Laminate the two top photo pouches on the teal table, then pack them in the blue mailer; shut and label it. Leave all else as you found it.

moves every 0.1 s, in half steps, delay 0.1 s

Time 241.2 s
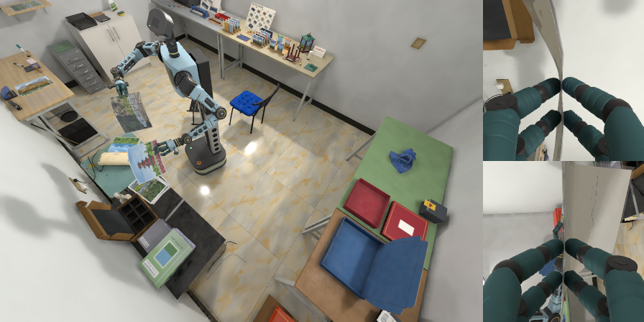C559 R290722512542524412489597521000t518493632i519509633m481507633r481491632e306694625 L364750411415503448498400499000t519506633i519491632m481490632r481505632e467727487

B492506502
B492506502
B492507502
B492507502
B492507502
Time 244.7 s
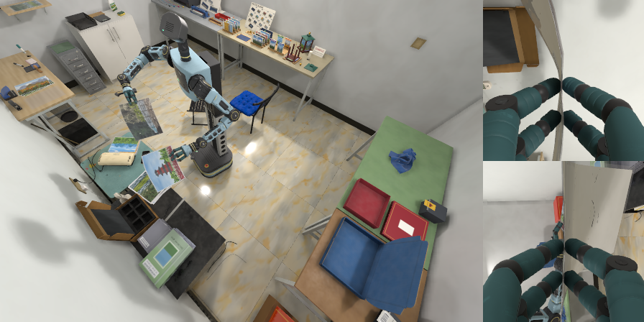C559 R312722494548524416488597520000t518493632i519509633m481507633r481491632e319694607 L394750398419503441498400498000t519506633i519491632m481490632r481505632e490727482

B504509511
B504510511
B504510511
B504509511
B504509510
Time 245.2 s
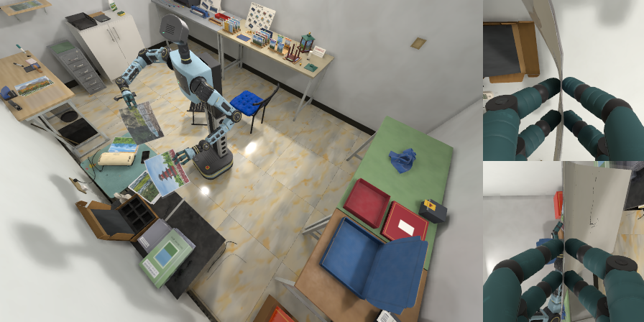C559 R315722483552524418487597520000t518493632i519509633m481507633r481491632e318694597 L401750392422503438498400498000t519506633i519491632m481490632r481505632e494727480

B504509510
B503508509
B503507509
B503507508
B503506507
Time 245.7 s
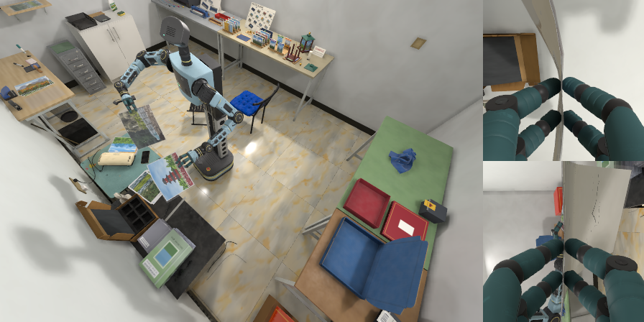C559 R318722475555524420486597519000t518493632i519509633m481507633r481491632e317694588 L407750386424503435498400498000t519506633i519491632m481490632r481505632e497727478

B502505505
B501504504
B501503504
B501502503
hold
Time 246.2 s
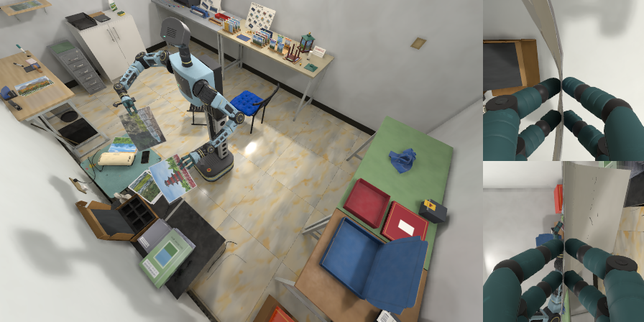C559 R320722471556524421486597519000t518493632i519509633m481507633r481491632e317694584 L410750384425503434498400498000t519506633i519491632m481490632r481505632e499727477

hold
B501501501
B501503503
B501504504
B502505505
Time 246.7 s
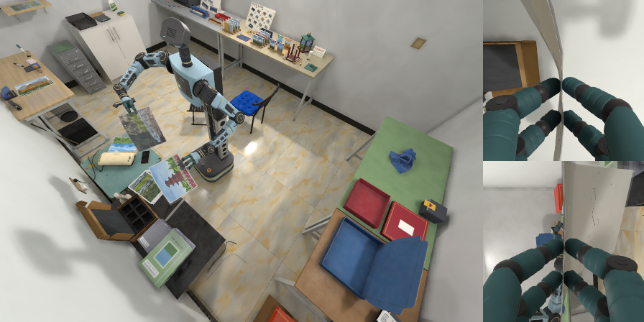C559 R320722469557524421486597519000t518493632i519509633m481507633r481491632e317694583 L411750383426503433498400498000t519506633i519491632m481490632r481505632e499727476

B503505506
B503506507
B503507508
B503508509
B503509510
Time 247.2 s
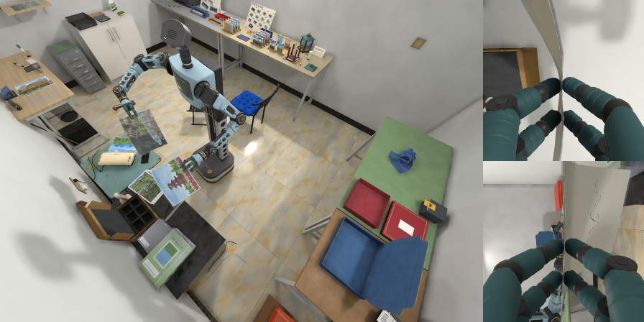C559 R323722462559524423485597519000t518493632i519509633m481507633r481491632e316694576 L417750379428503431498400498000t519506633i519491632m481490632r481505632e502727474

B504509510
B504509511
B504509511
B504510511
B504510511
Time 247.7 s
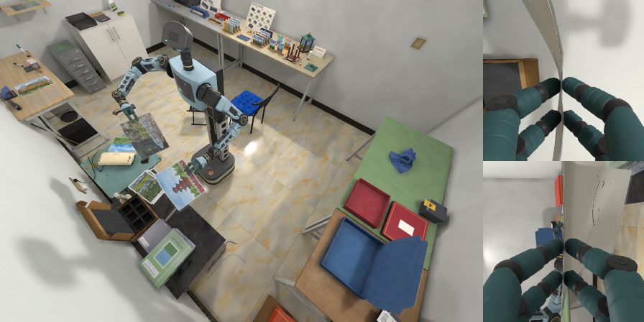C559 R327722453562524425484597518000t518493632i519509633m481507633r481491632e316694566 L424750373430503428498400498000t519506633i519491632m481490632r481505632e506727472

B504509511
B504509510
B504509510
B503509510
B503508509
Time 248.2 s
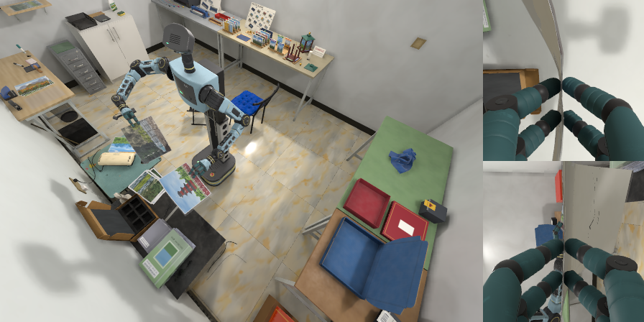C559 R332722444565524428484597517000t518493632i519509633m481507633r481491632e316694556 L432750368433503426498400498000t519506633i519491632m481490632r481505632e510727470

B503507508
B503506507
B502505506
B502504505
B501503504
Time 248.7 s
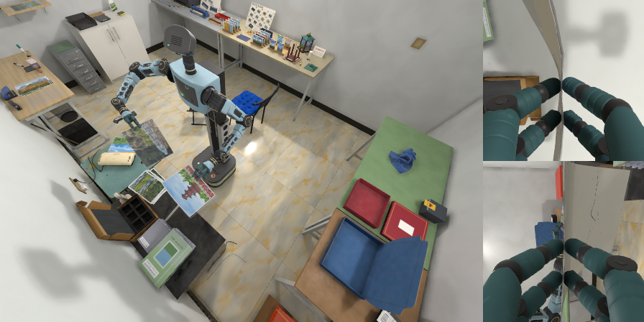C559 R335722438567524429483597517000t518493632i519509633m481507633r481491632e316694550 L438750365435503424498400498000t519506633i519491632m481490632r481505632e512727469

B501503503
hold
hold
B500501501
B501502502
